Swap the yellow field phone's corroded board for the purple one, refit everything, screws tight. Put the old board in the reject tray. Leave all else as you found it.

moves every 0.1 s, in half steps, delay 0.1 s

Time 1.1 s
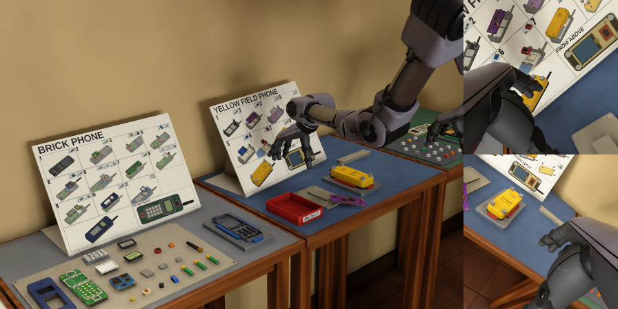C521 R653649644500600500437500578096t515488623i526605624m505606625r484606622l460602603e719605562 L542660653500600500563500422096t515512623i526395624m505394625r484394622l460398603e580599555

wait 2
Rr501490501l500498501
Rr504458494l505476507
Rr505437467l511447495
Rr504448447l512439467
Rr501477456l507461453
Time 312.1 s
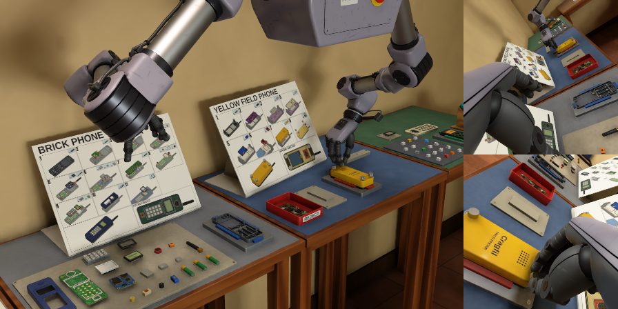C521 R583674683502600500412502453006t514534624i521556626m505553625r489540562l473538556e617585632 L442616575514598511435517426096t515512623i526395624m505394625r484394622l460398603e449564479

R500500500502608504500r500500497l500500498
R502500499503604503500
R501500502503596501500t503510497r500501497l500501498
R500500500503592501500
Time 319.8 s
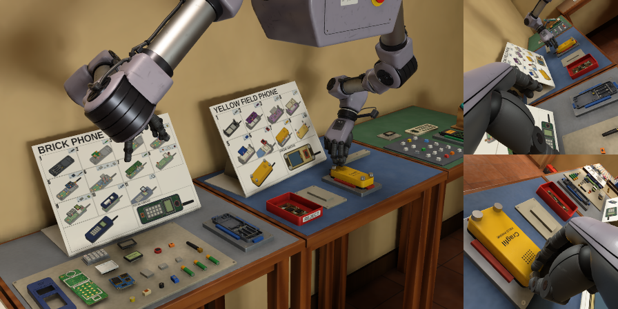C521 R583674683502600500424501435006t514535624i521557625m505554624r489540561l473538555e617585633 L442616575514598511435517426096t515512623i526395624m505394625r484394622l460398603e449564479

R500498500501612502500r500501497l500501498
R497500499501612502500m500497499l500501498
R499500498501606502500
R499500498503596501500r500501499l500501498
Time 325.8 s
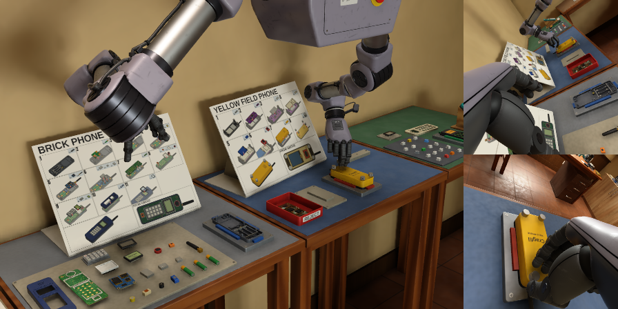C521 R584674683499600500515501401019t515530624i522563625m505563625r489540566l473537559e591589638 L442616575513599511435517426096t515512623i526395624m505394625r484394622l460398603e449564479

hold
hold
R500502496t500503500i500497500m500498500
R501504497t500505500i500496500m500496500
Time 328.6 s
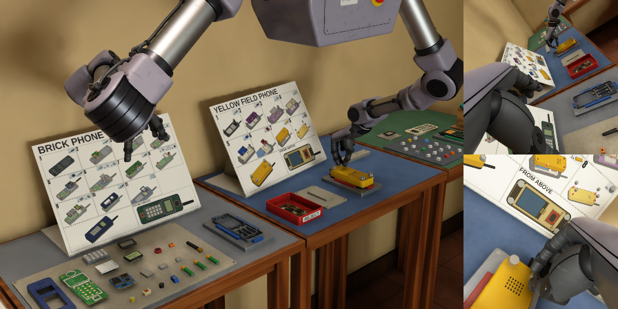C521 R583675683500600499438501578005t515534624i521556625m505553625r488542556l472539551e629586602 L442616575514599511435517426096t515512623i526395624m505394625r484394622l460398603e449564479

Rt502511497m500496498r500501500l500501500
R500500500
R502500499500502500500
R502500499500520500500m500497498
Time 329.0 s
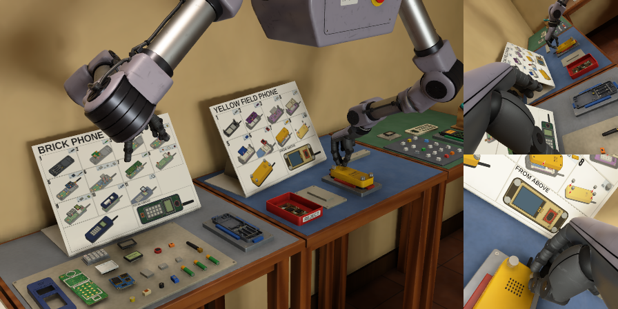C521 R583675683500600500439500580006t515534624i521556625m505553625r488543556l472540551e629587601 L442616575514599511435517426096t515512623i526395624m505394625r484394622l460398603e449564479

R500500500500542500500
R500500500502554499500t502512496i499491497m500496498
R500498500502554499500t502513496m500495498
R500500500500544500500
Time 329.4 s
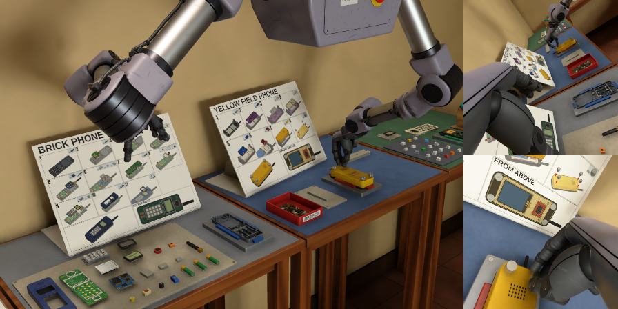C521 R584675683500600500467500594006t515534624i521556626m505554625r488543556l472540551e623590595 L442616575514599511435517426096t515512623i526395624m505394625r484394622l460398603e449564479

R500500500500530500500
R500500500502522499500
R500500500502520499500
R500500500500518500500
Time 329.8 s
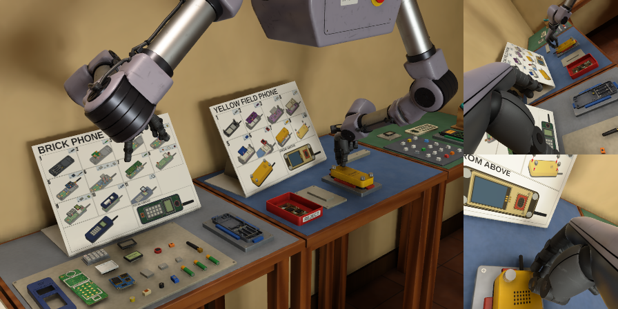C521 R584675683500600500489500599005t515534624i521556626m505554625r488543556l472540551e620591593 L442616575514599511435517426096t515512623i526395624m505394625r484394622l460398603e449564479

R500500500500518500500
R500500500499532498500
R500500500499546498500
R500500500500554500500
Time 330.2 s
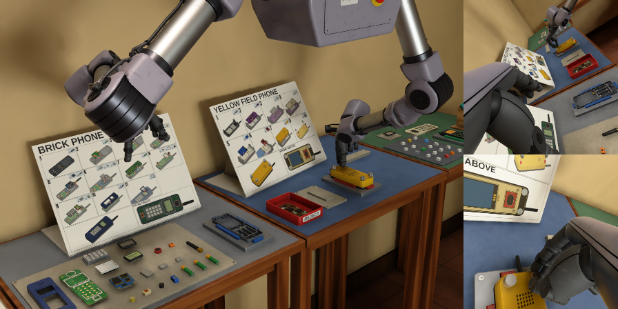C521 R584675683500600500505500600005t515534624i521556626m505554625r488543556l472540551e617593593 L442616575514599511435517426096t515512623i526395624m505394625r484394622l460398603e449564479

R502500499500558500500
R500500500500558500500
R500500500500556500500
R500500500500556500500
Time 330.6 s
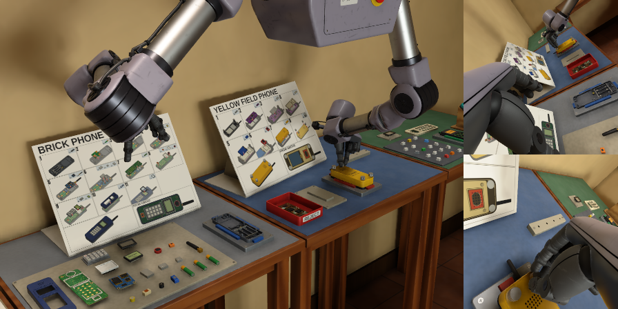C521 R584675683500600500550500586005t514534624i521556626m505554625r488543556l472540551e605596595 L442616575513599511435517426096t515512623i526395624m505394625r484394622l460398603e449564479

R500500500499556498500
R500500500499556498500t504513496i499490496
R502500499500556500500
R502500499500556500500
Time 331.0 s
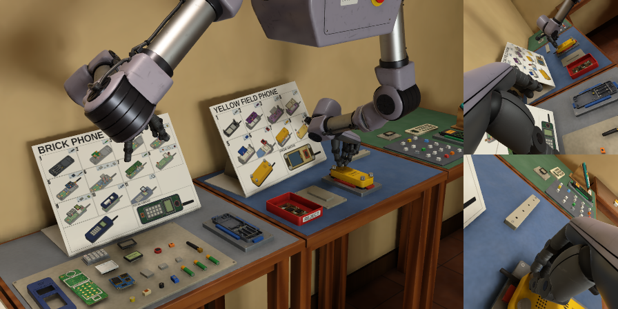C521 R584675683500600500582500558005t514534624i521555626m505554625r488543556l472540551e597598600 L442616575513599511435517426096t515512623i526395624m505394625r484394622l460398603e449564479

R500500500497556499500
R499500498497544499500
R501500497500528500500
R501500497500520500500
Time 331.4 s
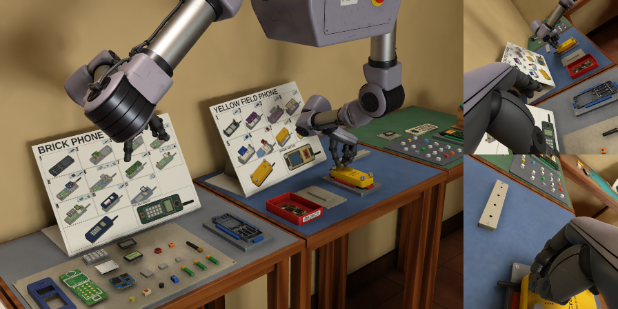C521 R584675684500600500597500525005t515534624i521554625m505555625r488543556l472540551e591598607 L442616575513599511435517426096t515512623i526395624m505394625r484394622l460398603e449564479

R501500497497518499500
R501500497499520498500
R500500500500494500500i499493497
hold
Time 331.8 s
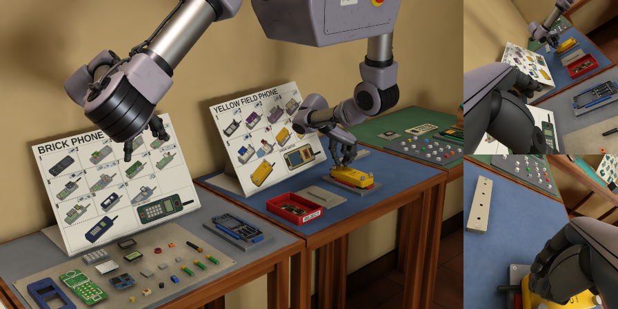C521 R584674684500600500599500513005t515534624i521554625m505555625r488543556l472540551e590598609 L442616575514599511435517426096t515512623i526395624m505394625r484394622l460398603e449564479

R501500497
hold
hold
Rt502508498i500495499m500497499
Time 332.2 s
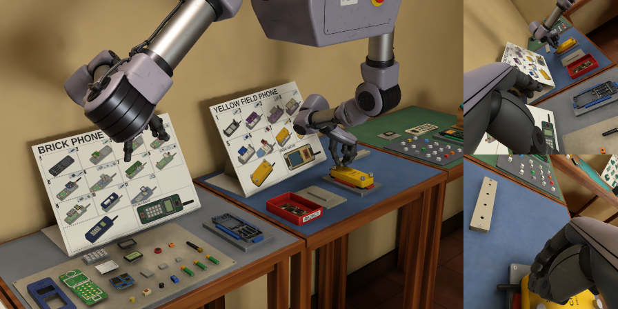C521 R584675683500600500598500519006t516534624i521555625m505554625r488543556l472540551e590598608 L442616575514599511435517426096t515512623i526395624m505394625r484394622l460398603e449564479

Rt500501500i500499500m500499500
Rt500499500i500501500m500501500
hold
Rt500500499i500501499m500501499
Rt500499500m500502500
Rt500496500i500504500m500504500
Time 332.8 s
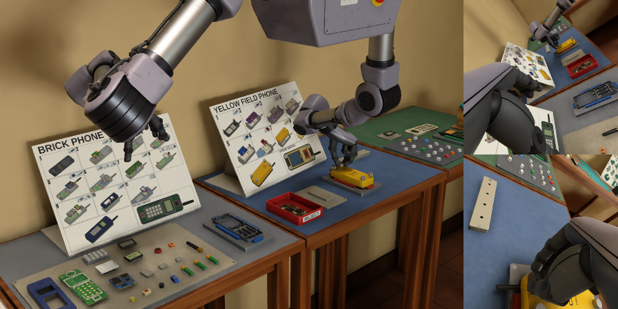C521 R584675683500600500598500519010t515532624i521557625m505556625r488543556l472540551e590598608 L442616575514599511435517426096t515512623i526395624m505394625r484394622l460398603e449564479

Rt500493500i501510500m500509500r500498504l500499503
Rt500495500i501509500m500508500r500497506l500499504
Rt500498500i500505500r500497507l500499504
Rt500502500r500499506l500499505
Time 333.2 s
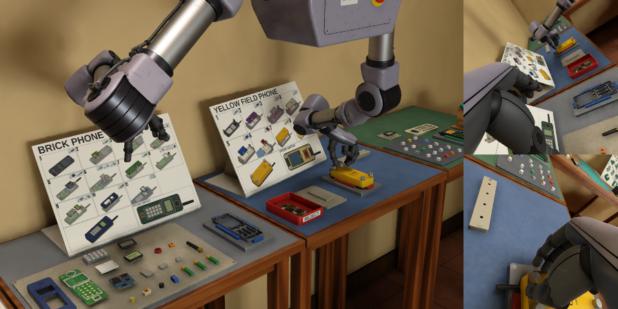C521 R584675683500600500598500519024t515526624i522565625m505564625r489540560l473539554e590598608 L442616575514599511435517426096t515512623i526395624m505394625r484394622l460398603e449564479

hold
R500498500500482500500l500499504
R500492500501438502500r500500501
R501488497500402500500r500500501
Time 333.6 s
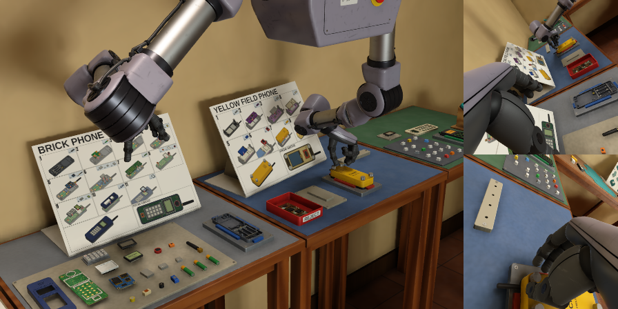C521 R584674684500600500595500530023t516528624i522566625m505565625r489540565l473538559e591598607 L442616575514599511435517426096t515512623i526395624m505394625r484394622l460398603e449564479

R503484497502386499500
R499484498503384501500
R499488498501382502500
R496494495500388500500
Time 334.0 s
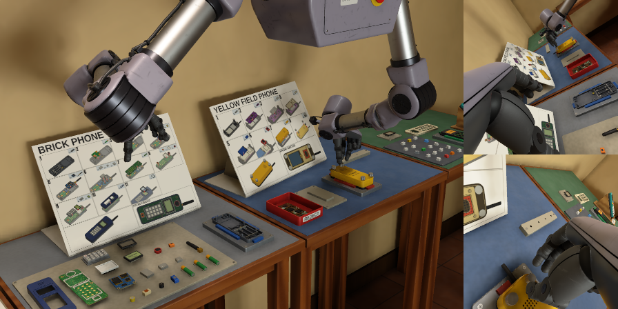C521 R584671683500600499532501595022t516528624i522565625m505565625r489540566l473538560e612594592 L442616574514598511435517426096t515512623i526395624m505394625r484394622l460398603e449564479

R493496494503392501500
R492498492501400502500
R493498494501408502500
R491498495501414502500
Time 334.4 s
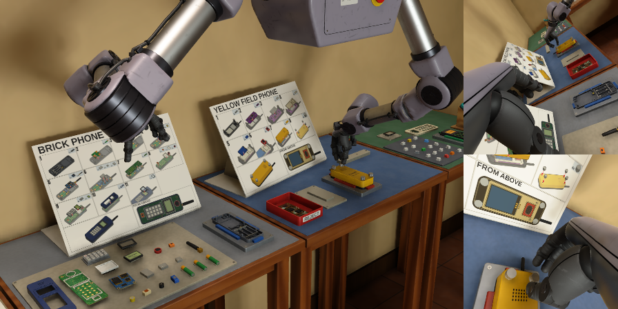C521 R582671681501600500465500594022t515528624i522565625m505565625r489540566l473538560e624589593 L442616575514598511435517426096t515512623i526395624m505394625r484394622l460398603e449564479

R491500493501418502500
R490500491498416501500
R488498492498412501500
R488498492498408501500
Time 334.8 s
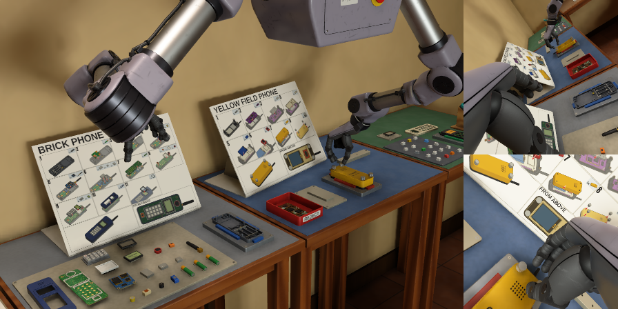C521 R580671680501600501417500555022t515528624i522565625m505565625r489540566l473538560e633584603 L442616575514598511435517426096t515512623i526395624m505394625r484394622l460398603e449564479

R488498492498400501500
R486496493498392501500
R488496492498386501500
R489498494498382501500
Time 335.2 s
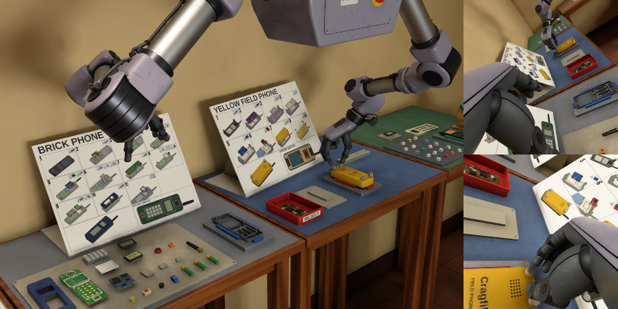C521 R578671678501600502402501482022t515528624i522565625m505565625r489540566l473538560e632582619 L443616575514599511435517426096t515512623i526395624m505394625r484394622l460398603e449564479

R492498497497386499500
R495500498497384499500
R497506499497382497500
R498510501498384496500
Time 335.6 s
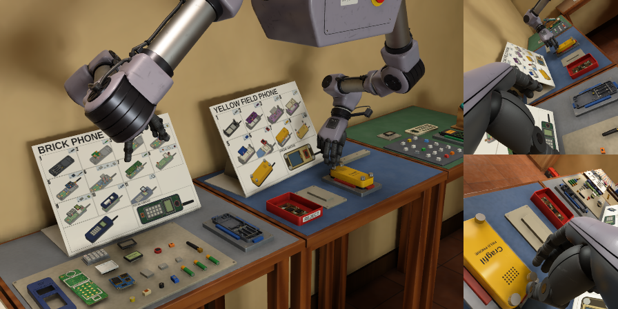C521 R577672677499600502460501408022t515528624i522565625m505565625r489540566l473538560e605590632 L442616575513599511435517426096t515512623i526395624m505394625r484394622l460398603e449564479

R498512501498382496500
R498508501498402496500
R497504499498444496500
R500500500
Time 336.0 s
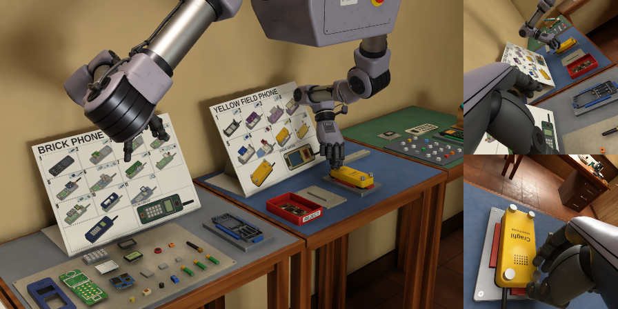C521 R576673677499600500524501403022t515528624i522565625m505565625r489540566l473538560e589592632 L442616575513599511435517426096t515512623i526395624m505394625r484394622l460398603e449564479

hold
hold
R499502498t500503500i500498500m500497500
Rt500505500i500496500m500495500
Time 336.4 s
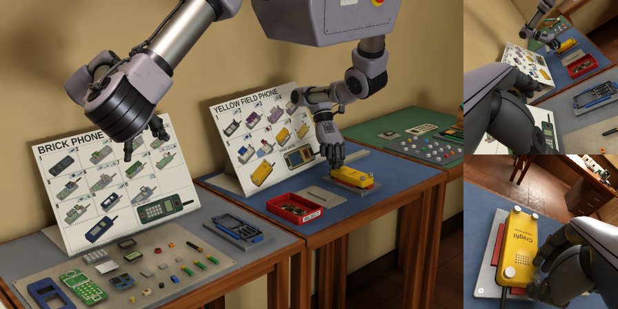C521 R576674677500600500526500404021t516529624i522565625m505565625r489540566l473538560e587592632 L442616575514599511435517426096t515512623i526395624m505394625r484394622l460398603e449564479

R499504498i500496500
Rt499504500i500496500m500495500
R500502500500504500500t499504500i500496500m500495500
R500500500500508500500t500504500i500495500m500495500
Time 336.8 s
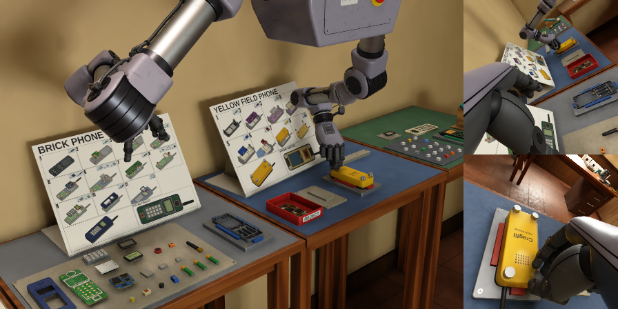C521 R576674677500600500525500403011t515533624i522560625m505558625r489540566l473538560e587592632 L442616575514599511435517426096t515512623i526395624m505394625r484394622l460398603e449564479

R500500500500512500500t500499500i500495500m500495500
R502500499500514500500t500501500i500499500m500499500
R500500500500522500500t501506498i500499499m500498499l500500499
R500500500500538500500t501512497i500498499m500497498r500500497l500500497
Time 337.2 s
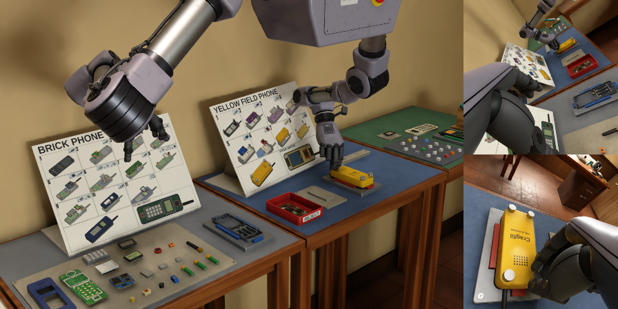C521 R576674677500600501513500401009t515533625i521558625m505556626r489540566l473538560e589592633 L442616575514598511435517426096t515512623i526395624m505394625r484394622l460398603e449564479

R500500500501568502500t502514496i500496498m500495497
R502500499501594502500t501509498i500496499m500497498r500500497
R501500497499606503500t501509497i500495498m500497498r500500497l500500498
R499500498499612503500t501509497m500496498r500500497l500500498
